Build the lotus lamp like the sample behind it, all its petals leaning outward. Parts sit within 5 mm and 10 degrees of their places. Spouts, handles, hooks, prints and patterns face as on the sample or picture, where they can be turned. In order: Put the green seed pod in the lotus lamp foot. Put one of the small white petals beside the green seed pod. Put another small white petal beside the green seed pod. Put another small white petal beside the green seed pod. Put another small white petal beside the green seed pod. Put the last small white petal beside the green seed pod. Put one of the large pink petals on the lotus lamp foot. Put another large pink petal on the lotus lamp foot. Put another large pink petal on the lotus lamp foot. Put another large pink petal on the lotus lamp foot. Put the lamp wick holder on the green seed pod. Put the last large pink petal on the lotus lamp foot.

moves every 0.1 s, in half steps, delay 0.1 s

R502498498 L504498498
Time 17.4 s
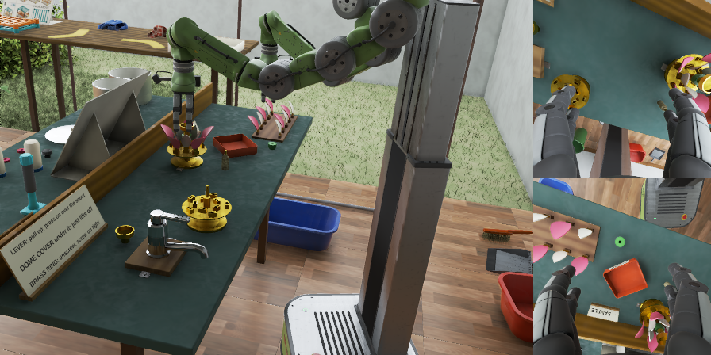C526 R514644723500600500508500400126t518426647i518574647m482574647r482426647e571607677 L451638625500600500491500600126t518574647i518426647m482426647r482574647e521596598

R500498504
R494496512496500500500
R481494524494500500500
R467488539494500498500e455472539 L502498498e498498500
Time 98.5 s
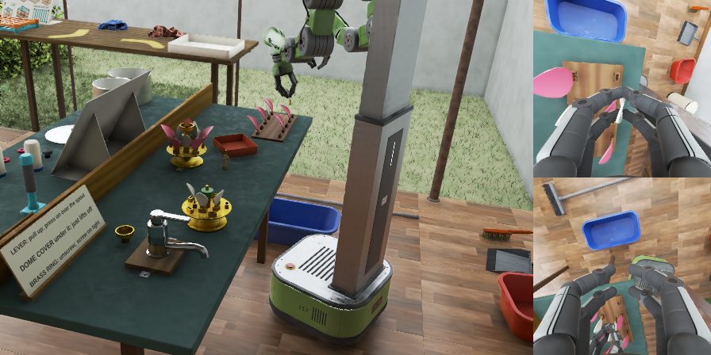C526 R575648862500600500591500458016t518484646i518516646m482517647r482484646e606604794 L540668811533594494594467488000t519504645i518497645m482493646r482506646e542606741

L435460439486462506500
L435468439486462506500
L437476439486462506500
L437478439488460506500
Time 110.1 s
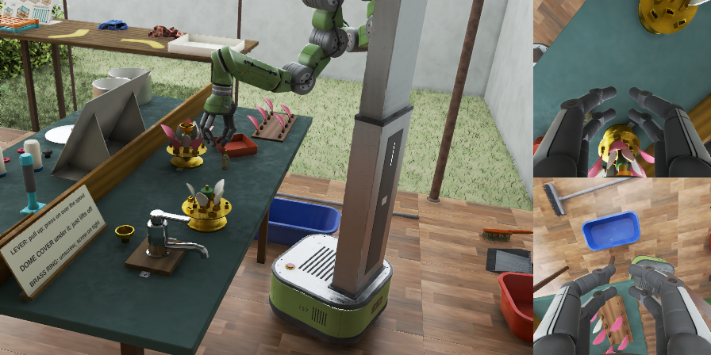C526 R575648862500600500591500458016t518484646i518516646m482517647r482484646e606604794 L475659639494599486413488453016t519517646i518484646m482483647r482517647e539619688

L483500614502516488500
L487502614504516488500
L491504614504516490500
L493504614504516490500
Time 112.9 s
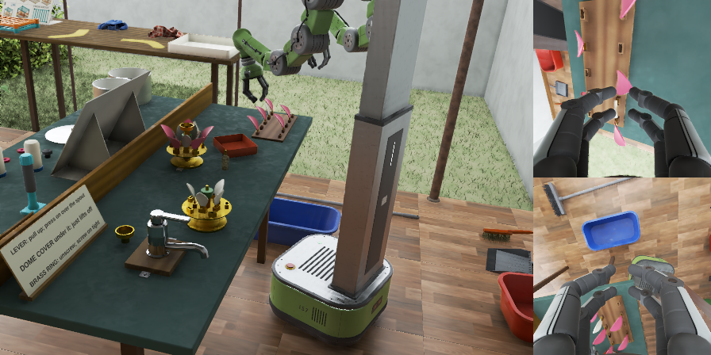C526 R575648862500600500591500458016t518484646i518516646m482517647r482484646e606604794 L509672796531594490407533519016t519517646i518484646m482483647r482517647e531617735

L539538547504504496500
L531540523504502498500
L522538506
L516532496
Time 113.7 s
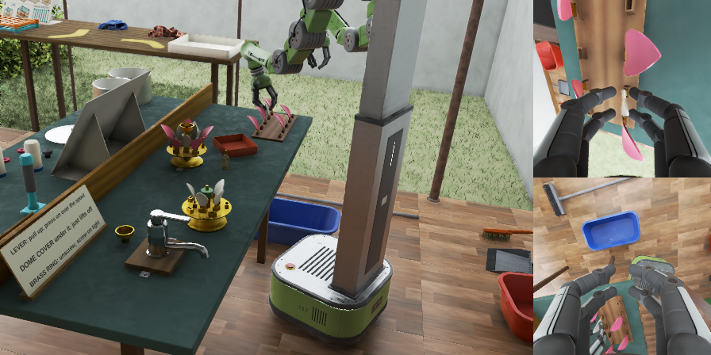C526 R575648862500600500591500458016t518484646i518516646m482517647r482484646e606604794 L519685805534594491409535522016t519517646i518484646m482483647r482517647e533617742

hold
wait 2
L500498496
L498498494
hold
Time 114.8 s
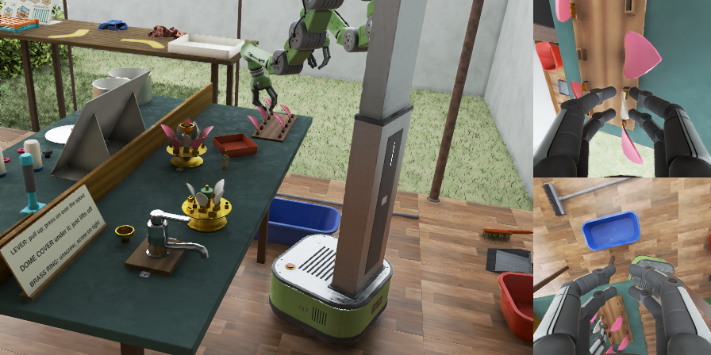C526 R575648862500600500591500458016t518484646i518516646m482517647r482484646e606604794 L518685804533594492409534522016t519517646i518484646m482483647r482517647e533618741

Li500504500m500505500
Lt500495500i500504500m500505500r500494499
Lt500495500i500505500m500505500r500494499
Lt500495500m500505500r500494500
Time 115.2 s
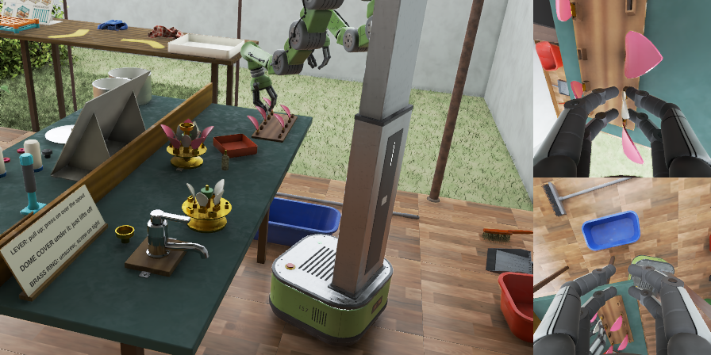C526 R575648862500600500591500458016t518484646i518516646m482517647r482484646e606604794 L518685804533594492409534522007t519511646i518488646m482488647r482511647e533618741

L500488498t500495500i500505500m500505500r500495500
L500474498t500496500i500505500m500501500r500500499
L496450496t500494497i500510496m500511495r500490495
L490430490500502500500t500487492i500521488m500522488r500479488
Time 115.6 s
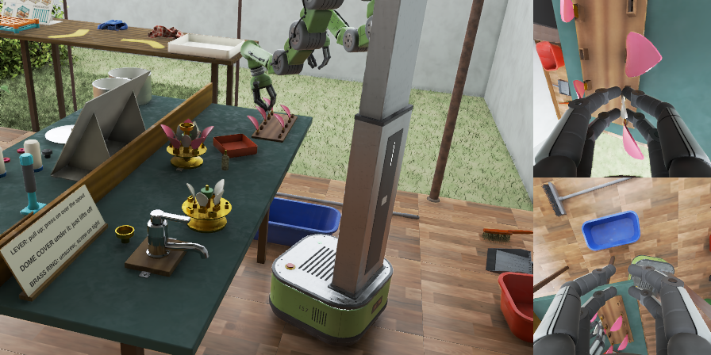C526 R575648862500600500591500458016t518484646i518516646m482517647r482484646e606604794 L518683804533594492409534522000t519507647i518491647m482491648r482508647e533618741

L477420473500504500500t500481488i500528482m500529482r500471483
L465422457502506502500m500527483
L451432437502510502500i500526484m500527484r500473484
L442442421500512502500
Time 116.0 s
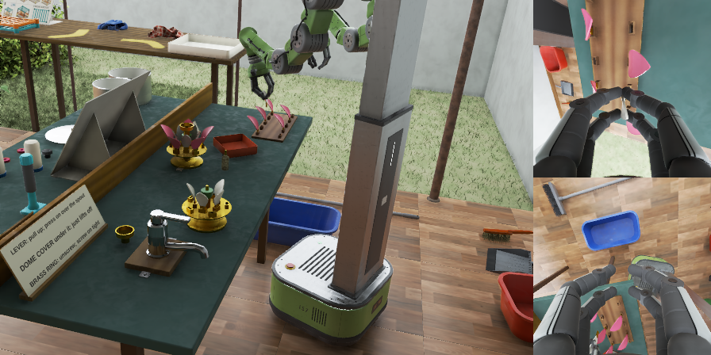C526 R575648862500600500591500458016t518484646i518516646m482517647r482484646e606604794 L514668800532594492409533525000t519506646i518493646m482493646r482506646e532616738

L436456411500512502500
L434466406500514502500
L432478404500514504500
L430482402498514504500
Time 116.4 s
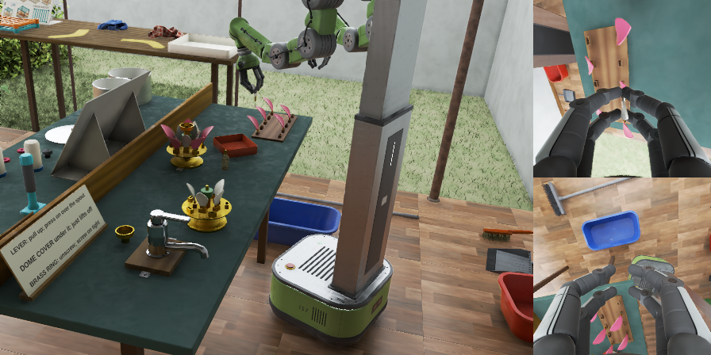C526 R575648862500600500591500458016t518484646i518516646m482517647r482484646e606604794 L501659784530595491411531533000t519506646i518493646m482493646r482506646e530608729

L432488402498514504500
L434490400500516502500
L438492399500516502500
L440492395500514504500
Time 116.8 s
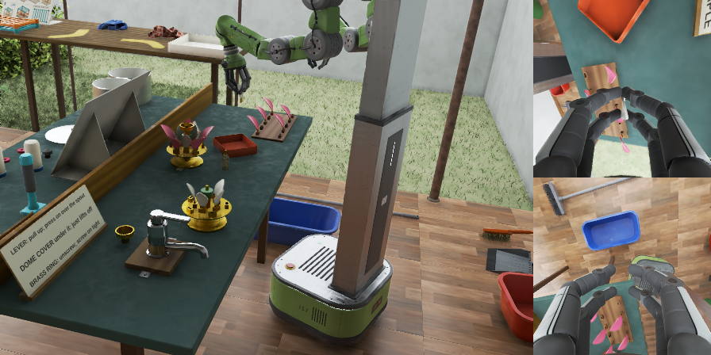C526 R575648862500600500591500458016t518484646i518516646m482517647r482484646e606604794 L487656765527596489414529541000t519506645i518493646m482493646r482506646e528602721

L444492395498514504500
L448492393498514504500
L450492393498514502500
L454494391500514502500
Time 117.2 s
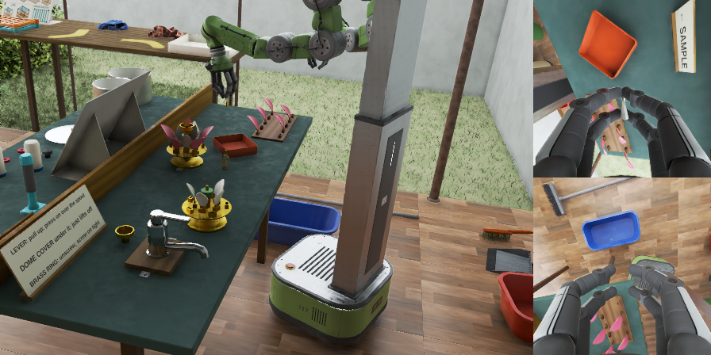C526 R575648862500600500591500458016t518484646i518516646m482517647r482484646e606604794 L475654744524596487418527550000t519506645i518493646m482493646r482506646e527599715

L458494389500516502500
L463496387498516502500
L465494387498514502500
Re500502502 L471496387498514502500e493480470
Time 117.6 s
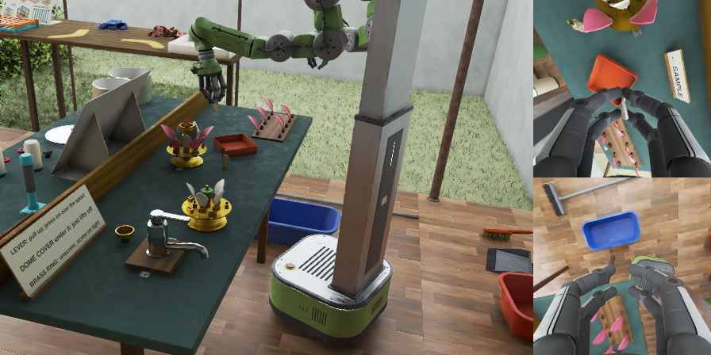C526 R575648862500600500591500458016t518484646i518516646m482517647r482484646e606604794 L465653722522596485423526558000t519506645i518493646m482493646r482506646e525597708

L475496387500514502500
L479498385498514502500
L481498384498514502500
L485496384498514502500
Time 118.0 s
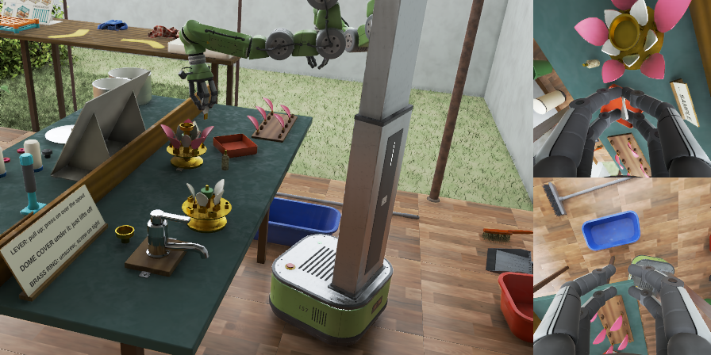C526 R575648862500600500591500458016t518484646i518516646m482517647r482484646e606604794 L459653699520597483429526565000t519506645i518493646m482493646r482506646e523594702

L491498384498514502500
L495500384498516502500
L499500384498516502500
L503500382498514500500
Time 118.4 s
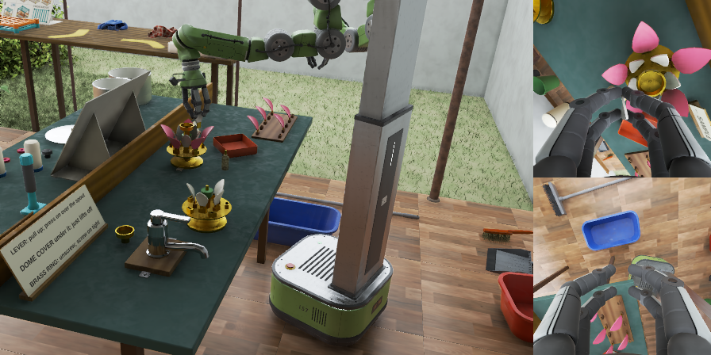C526 R575648862500600500591500458016t518484646i518516646m482517647r482484646e606604794 L456652675517597481435526572000t519506645i518493646m482493646r482506646e522593695

L509500382498514500500
L511498384498514502500
L517502386498514500500
L521502386498514500500
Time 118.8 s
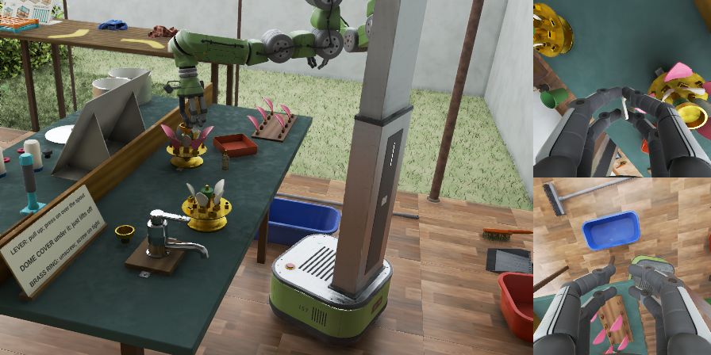C526 R575648862500600500591500458016t518484646i518516646m482517647r482484646e606604794 L456653651515597479443526578000t519506645i518493646m482493646r482506646e520593688

L525502387498514500500
L529502387498514500500
L531506389498514500500
L531508389498514500500
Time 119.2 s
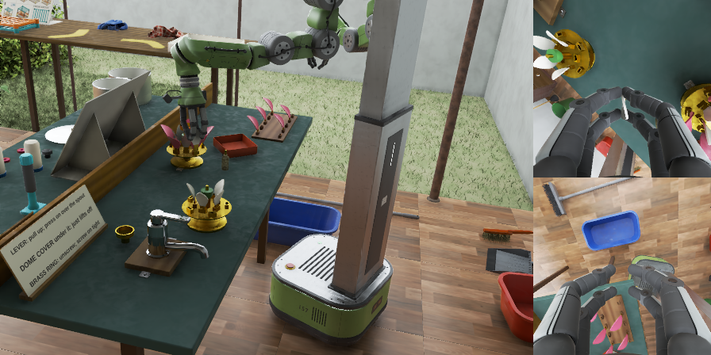C526 R575648862500600500591500458016t518484646i518516646m482517647r482484646e606604794 L460653627514596477451526583000t519506645i518493646m482493646r482506646e519592679

L531512389498514500500
L530516391498514500500
L528526397498512502500
L526534409498510502500
